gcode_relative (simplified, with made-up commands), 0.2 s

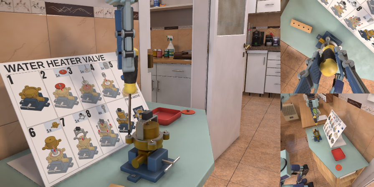R 505 259 1106, 0 -1 -100, 70 -72 1, 33. Base. Camera 240 718 1157, 44 -87 -23, -90 -44 -3

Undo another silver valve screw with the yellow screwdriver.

G91 G1 X-1.4 Y-0.3 Z0.0 A0.2 B0.2 C24.6 S23.4
